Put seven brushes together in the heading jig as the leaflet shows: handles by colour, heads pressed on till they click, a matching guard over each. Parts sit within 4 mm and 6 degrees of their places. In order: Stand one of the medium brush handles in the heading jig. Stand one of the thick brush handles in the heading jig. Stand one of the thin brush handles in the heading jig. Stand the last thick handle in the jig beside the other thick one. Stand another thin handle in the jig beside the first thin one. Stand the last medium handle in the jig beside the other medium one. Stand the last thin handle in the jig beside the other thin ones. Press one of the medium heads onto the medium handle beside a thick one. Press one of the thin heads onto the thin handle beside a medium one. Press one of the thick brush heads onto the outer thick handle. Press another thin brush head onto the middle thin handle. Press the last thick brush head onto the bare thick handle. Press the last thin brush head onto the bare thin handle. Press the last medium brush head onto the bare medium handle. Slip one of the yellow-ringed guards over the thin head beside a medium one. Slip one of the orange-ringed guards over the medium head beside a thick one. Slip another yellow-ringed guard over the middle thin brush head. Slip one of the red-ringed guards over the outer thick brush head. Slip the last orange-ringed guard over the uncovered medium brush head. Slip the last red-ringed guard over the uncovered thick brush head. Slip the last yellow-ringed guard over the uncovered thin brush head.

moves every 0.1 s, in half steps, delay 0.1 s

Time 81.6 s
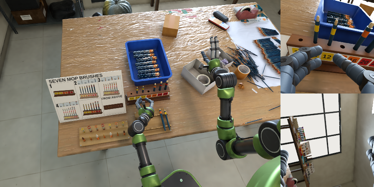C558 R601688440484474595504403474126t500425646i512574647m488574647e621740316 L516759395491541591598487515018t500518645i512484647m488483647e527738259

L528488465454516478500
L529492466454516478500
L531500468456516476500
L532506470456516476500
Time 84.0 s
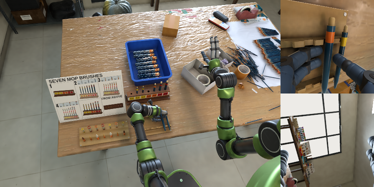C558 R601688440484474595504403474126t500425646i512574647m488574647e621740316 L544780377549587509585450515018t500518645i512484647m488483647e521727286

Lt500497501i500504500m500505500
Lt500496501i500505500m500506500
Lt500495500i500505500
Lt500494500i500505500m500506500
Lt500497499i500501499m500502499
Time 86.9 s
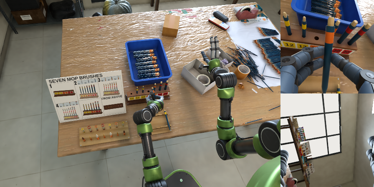C558 R601688440484474595504403474126t500425646i512574647m488574647e621740316 L530748396502559581597481511008t500513645i512488646m488488647e527737266

L473480534546484522500
L480484539545486521500
L487492548546486522500
L495498555546486522500
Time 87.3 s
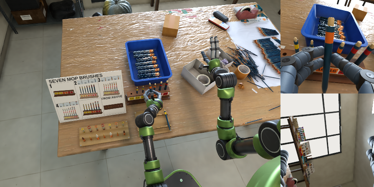C558 R601688440484474595504403474126t500425646i512574647m488574647e621740316 L526744402489537592598489516008t500513645i512488646m488488647e528737263

L498502558543484522500
L501506556540486522500
L500504546532488518500
L501504533524490514500
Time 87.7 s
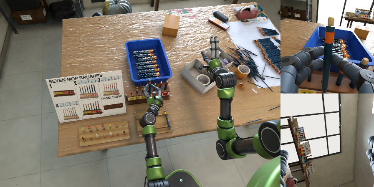C558 R601688440484474595504403474126t500425646i512574647m488574647e621740316 L525744412479512597598497522008t500513645i512488646m488488647e529736267

L499500518
hold
hold
hold
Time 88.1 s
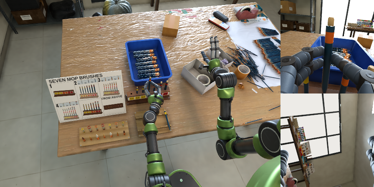C558 R601688440484474595504403474126t500425646i512574647m488574647e621740316 L525744416474501597597500526008t500513645i512488646m488488647e530734272

hold
L500502497
L500506497
L500518497
L500530500503500500500
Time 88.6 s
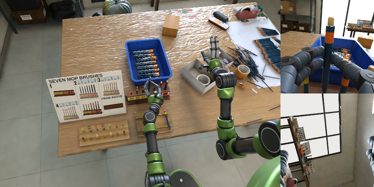C558 R601688440484474595504403474126t500425646i512574647m488574647e621740316 L525745416474500597597500526008t500513645i512488646m488488647e530734272

L499546498
L499556498
L500562497500500500500
L500562497
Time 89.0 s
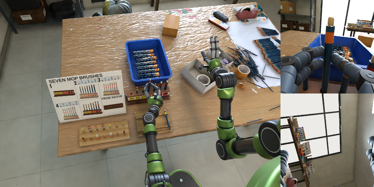C558 R601688440484474595504403474126t500425646i512574647m488574647e621740316 L525751416474499597597500526008t500513645i512488646m488488647e530734273

L500558497
L500550497
L500536497
L499522498
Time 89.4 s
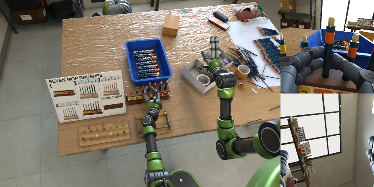C558 R601688440484474595504403474126t500425646i512574647m488574647e621740316 L525760416474499597597500526008t500513645i512488646m488488647e529733276

hold
hold
hold
hold
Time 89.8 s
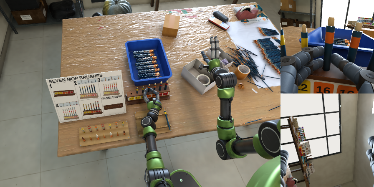C558 R601688440484474595504403474126t500425646i512574647m488574647e621740316 L525763416474500597597500526008t500513645i512488646m488488647e529732278

Lt500493497i500507497m500508497
Lt500498499i500502499m500503499
Lt500501500i500499500m500499500
Lt500502500i500498500m500498500
Lt500503500i500497500m500496500
Li500497500
Li500498500m500497500
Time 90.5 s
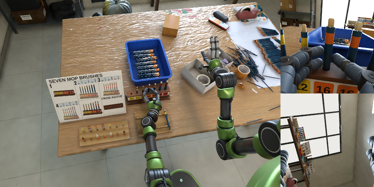C558 R601688440484474595504403474126t500425646i512574647m488574647e621740316 L525763416474500597597500526014t500516645i512486646m488485647e529732278

hold
L499498496i500499500
L501498489
L504496482
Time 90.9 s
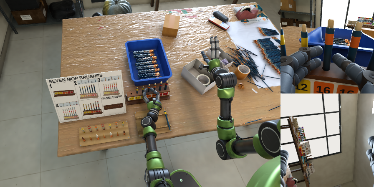C558 R601688440484474595504403474126t500425646i512574647m488574647e621740316 L525763416474500597597500526017t500517645i512484646m488483647e529732278

L507492467499500498500
L510486451496502498500
L514484443488504494500
L515480442478508489500
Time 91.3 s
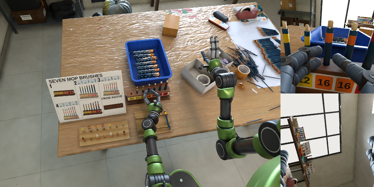C558 R601688440484474595504403474126t500425646i512574647m488574647e621740316 L526763411475501597597500525017t500517645i512483647m488483647e530734272

L516478449469510484500
L514480453462512481500
L515482458458512480500
L516484459455514479500
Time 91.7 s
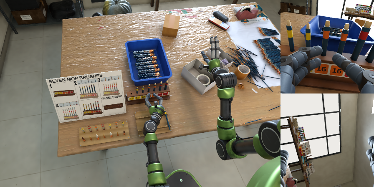C558 R601688440484474595504403474126t500425646i512574647m488574647e621740316 L529760404481519596598496520017t500517645i512483647m488483647e530738262

L516486459454514478500
L515486460454514478500
L515486460453512479500
L516486462453512479500
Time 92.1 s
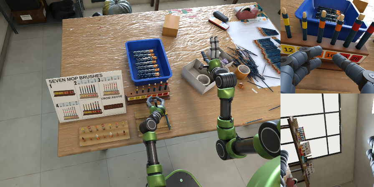C558 R601688440484474595504403474126t500425646i512574647m488574647e621740316 L532758397493543590598488514017t500517645i512483647m488483647e530739259

L517488464454514478500
L517492464454514478500
L518500465454514478500
L518508468454514478500
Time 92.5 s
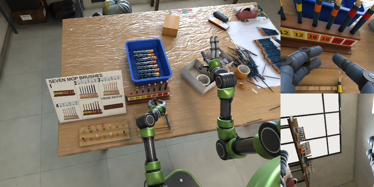C558 R601688440484474595504403474126t500425646i512574647m488574647e621740316 L535758391505565576597479511017t500517645i512483647m488483647e529738262

L519514469455514479500
L520520471454514478500
L519520472454514478500
L519524472454514478500
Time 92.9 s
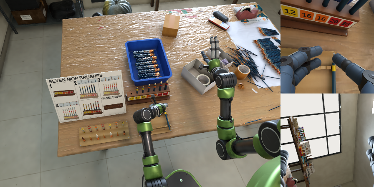C558 R601688440484474595504403474126t500425646i512574647m488574647e621740316 L539760386519580557595470510017t500517645i512483647m488483647e527736268

L519524472455514479500
L519524472455516479500
L520524474455516479500
L520526474457514478500
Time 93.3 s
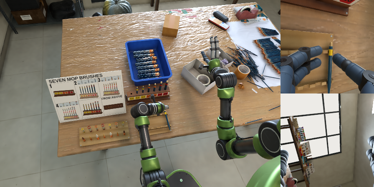C558 R601688440484474595504403474126t500425646i512574647m488574647e621740316 L542765382533588534592461511017t500517645i512483647m488483647e525733275

L523530477461512480500
L523536481466510483500
L526542487476508489500
L528548493
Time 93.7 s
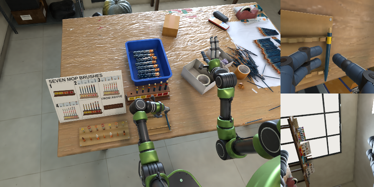C558 R601688440484474595504403474126t500425646i512574647m488574647e621740316 L546770378544589513588454514017t500517645i512483647m488483647e523729283

L528548496
L524546499
L520534499
L513524500
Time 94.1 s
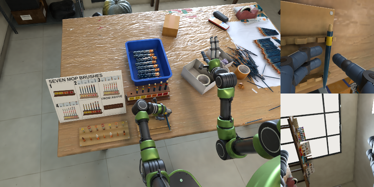C558 R601688440484474595504403474126t500425646i512574647m488574647e621740316 L550778378546588508587453515017t500517645i512483647m488483647e524727286

L507514499
L503506498500500500500
hold
hold
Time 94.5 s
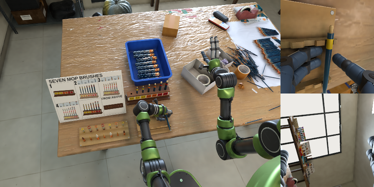C558 R601688440484474595504403474126t500425646i512574647m488574647e621740316 L552780378546588508587453515017t500517645i512483647m488483647e525727286

Lt500496500i500504500m500505500
Lt500495500i500505500m500506500
Lt500495500i500505500m500506500
Lt500495500i500505500m500506499
Lt500499500i500505500m500506499
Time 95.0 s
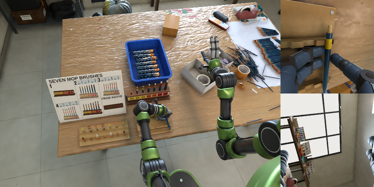C558 R601688440484474595504403474126t500425646i512574647m488574647e621740316 L552780378546588508587453515009t500513646i512488647m488488647e525727286

Lt500497499i500502499m500503499
Lt500493497i500504498m500505498
Lt500488495i500506497m500507497
Lt500488495i500507497m500508497
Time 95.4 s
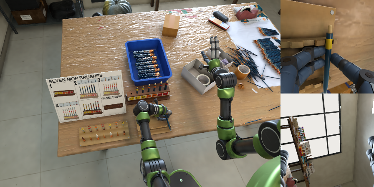C558 R601688440484474595504403474126t500425646i512574647m488574647e621740316 L552780378546588508587453515007t500512646i512489647m488490647e525727286

L499490498i500508497m500509496
L499480498
L490464500507498502500
L480452503512496506500
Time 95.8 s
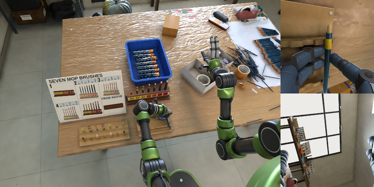C558 R601688440484474595504403474126t500425646i512574647m488574647e621740316 L552779378546588508587453515006t500512645i512489647m488490647e525727286

L462442510523492513500
L447440514531488516500
L437438517537484521500
L430440518541482523500
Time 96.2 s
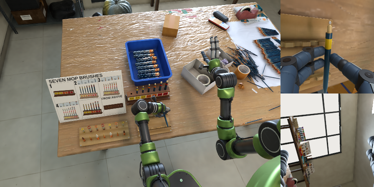C558 R601688440484474595504403474126t500425646i512574647m488574647e621740316 L546770380539589521589457514006t500512645i512489647m488490647e524729282

L429440520543482525500
L427442520544484524500
L425442521544484524500
L428442522544484524500
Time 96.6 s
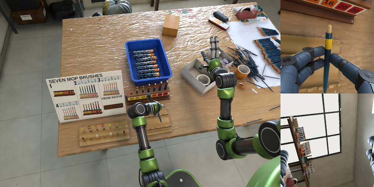C558 R601688440484474595504403474126t500425646i512574647m488574647e621740316 L534761384525586545593466513005t500512645i512489647m488490647e524733275

L428446522543482525500
L428448522544482526500
L425456521544482526500
L425462521546482525500
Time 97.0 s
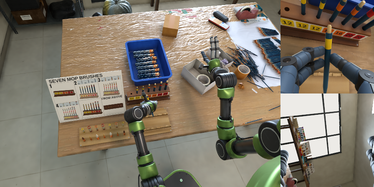C558 R601688440484474595504403474126t500425646i512574647m488574647e621740316 L522752389508575565596476515005t500512645i512489647m488490647e524735269

L425470521544482524500
L426474523544482524500
L426476523543482525500
L427476524544482526500
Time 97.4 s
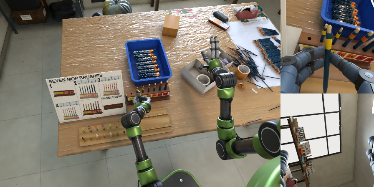C558 R601688440484474595504403474126t500425646i512574647m488574647e621740316 L509747393492557581597485520005t500512645i512489647m488490647e524737264

L436480528544482526500
L445484534544482524500
L464492544544484524500
L480498552544484524500
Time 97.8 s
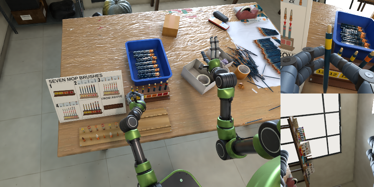C558 R601688440484474595504403474126t500425646i512574647m488574647e621740316 L499744398477535591596493527005t500512645i512489647m488490647e524737262

L493502559543484525500
L499506557541484523500
L502504547533486519500
L501506533524488514500
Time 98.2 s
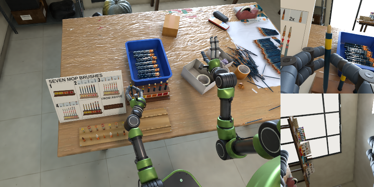C558 R601688440484474595504403474126t500425646i512574647m488574647e621740316 L497743408467509594594498533005t500512645i512489647m488490647e524736266

L499502518
hold
L500498500
hold
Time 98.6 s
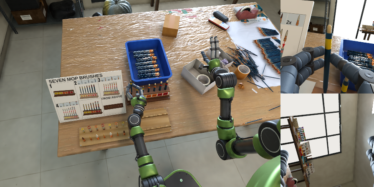C558 R601688440484474595504403474126t500425646i512574647m488574647e621740316 L497744411463500593593500537005t500512645i512489647m488490647e524735270

hold
L500502497500500503500i500509496
L502506499
L502518499498500504500
L500530500497500505500
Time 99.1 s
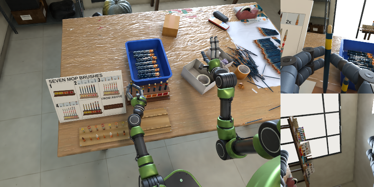C558 R601688440484474595504403474126t500425646i512574647m488574647e621740316 L497745411463500593593501537005t500512645i512489646m488490647e524735270

L500544500
L499556498
L500562497
L500564497
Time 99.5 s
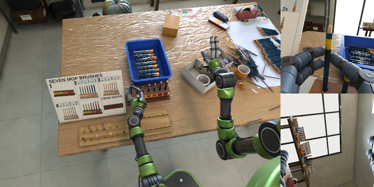C558 R601688440484474595504403474126t500425646i512574647m488574647e621740316 L497752412463501593593503537005t500512645i512489646m488490647e524734271

L500560497
L500550497
L500536497
L500522497
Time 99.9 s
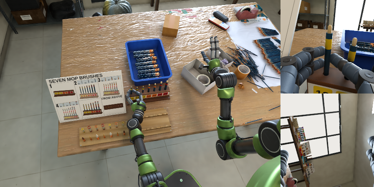C558 R601688440484474595504403474126t500425646i512574647m488574647e621740316 L497761412463501593593504537005t500512645i512489646m488490647e523733274

hold
L500504497
hold
hold
L499498498
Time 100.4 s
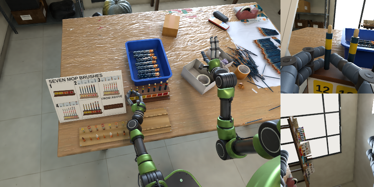C558 R601688440484474595504403474126t500425646i512574647m488574647e621740316 L497764412463501593593504537005t500512645i512489646m488490647e523733275

hold
Lt500495498i500504499m500504499
Lt500499500i500501500m500501500
Lt500502500i500499500m500498500
Lt500503500i500497500m500497500
Lt500503499i500497499m500497499
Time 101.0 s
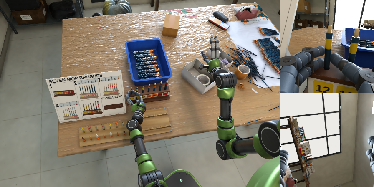C558 R601688440484474595504403474126t500425646i512574647m488574647e621740316 L497764412463501593593504537008t500513646i512488647m488489647e523733275

Lt500502500
Li500499500m500497500
Lm500498500
L502498493
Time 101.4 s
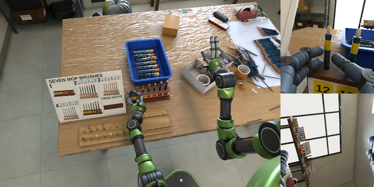C558 R601688440484474595504403474126t500425646i512574647m488574647e621740316 L497764412463501593593504537013t500516645i512486646m488486647e523733275

L503496488
L506494472
L510490451i500499500
L507488425
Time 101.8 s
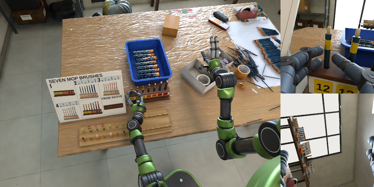C558 R601688440484474595504403474126t500425646i512574647m488574647e621740316 L497763410463501593593504537014t500516646i512485646m488484647e523733273

L503486401500502500500
L493488378502502499500
L484490364502504499500
L480494355
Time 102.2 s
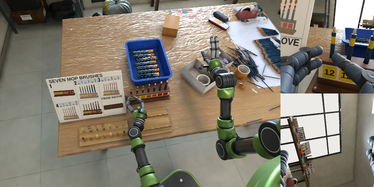C558 R601688440484474595504403474126t500425646i512574647m488574647e621740316 L498762397463501593593503537015t500516646i512485647m488484647e526739258

L477496352503504498500
L476496351
L476496351504502499500
L477496352504502499500
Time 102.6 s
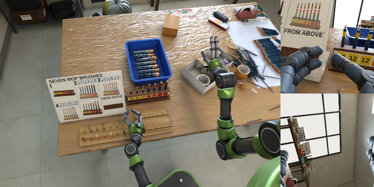C558 R601688440484474595504403474126t500425646i512574647m488574647e621740316 L495761374465501594594502535015t500516646i512485647m488484647e532741238

L478498354504504499500
L478508367
L481526390502502499500
L485552423
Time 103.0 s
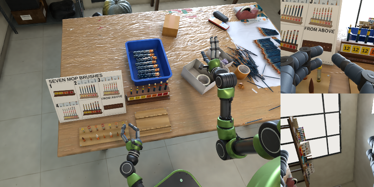C558 R601688440484474595504403474126t500425646i512574647m488574647e621740316 L492761351467500594594501533015t500516646i512485647m488484647e542740224

L489578457502500499500
L494584482
L496572498
L498550501
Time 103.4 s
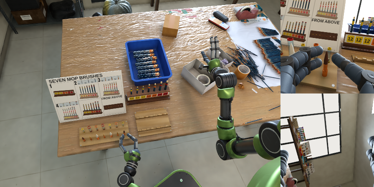C558 R601688440484474595504403474126t500425646i512574647m488574647e621740316 L490771341468500595595500532015t500516646i512485647m488484647e545739224

hold
hold
hold
hold
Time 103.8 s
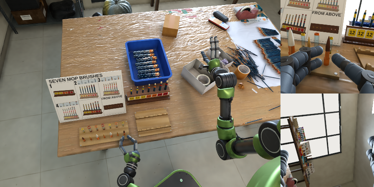C558 R601688440484474595504403474126t500425646i512574647m488574647e621740316 L490778342468500595595500532015t500516646i512485647m488484647e543740226

L498500501t500502500i500499500m500499500
L496502508
L495508517
L491510525
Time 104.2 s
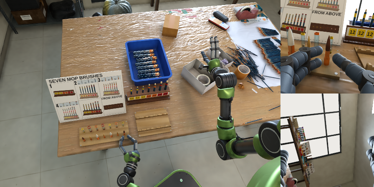C558 R601688440484474595504403474126t500425646i512574647m488574647e621740316 L489778342468500595595500532017t500517646i512484647m488484647e543740226

L491514530
L489514532
L491510527
L495506519
